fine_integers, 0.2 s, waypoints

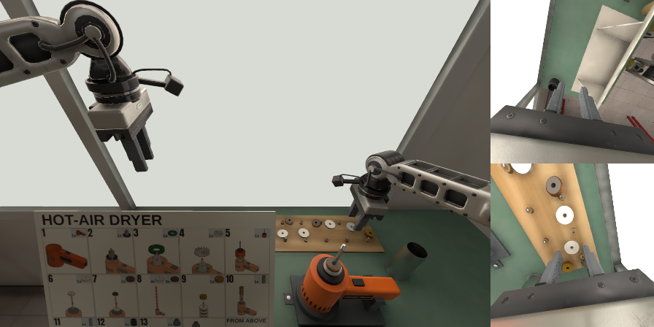R 543 -252 864, 0 0 -100, 100 4 0, 39. L 400 260 1131, 0 0 -100, -97 -24 0, 28. Base. Head 9 37. Camera 126 14 1358, 79 13 -61, 16 -99 0
54287,-25209,86410,-21710,-22681,72,3906,40036,25971,113123,-24775,19300,18,2839,0,0,0,1629,6507

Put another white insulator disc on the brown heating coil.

54208,-25210,84208,-21714,-22675,91,3906,40039,25965,113120,-24780,19314,-11,2839,-10,3,-1,1630,6501
